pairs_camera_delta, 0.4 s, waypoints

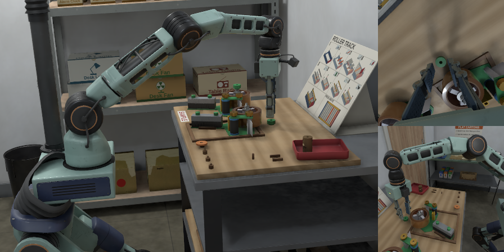R 275 -56 1899, 6 95 31, -23 32 -92, 35. Base. Camera 614, -5 -95 -31

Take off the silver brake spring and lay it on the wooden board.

position x=-31 y=-62 z=-24 rotation rx=+0.4 ry=+12.2 rz=+4.4 grip=-5 | base forward=+0 left=+0 turn_left=+0.0
